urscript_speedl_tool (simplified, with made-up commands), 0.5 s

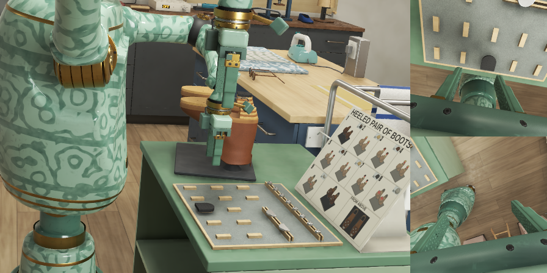R 63 270 1214, 0 100 0, 8 0 -100, 110. L 77 549 1699, -1 100 2, 22 2 -98, 57. Base. Camera 702, 3 28 96, 99 -10 0

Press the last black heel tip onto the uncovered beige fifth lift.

right: speedl(in_tool([0.000, 0.000, 0.000, 0.00, 0.00, 0.00]), a=5)
right: rq_move(0)
left: speedl(in_tool([-0.026, 0.055, 0.159, 0.00, 0.00, -0.10]), a=5)
left: rq_move(122)
set_base([0.000, 0.000, 0.000])
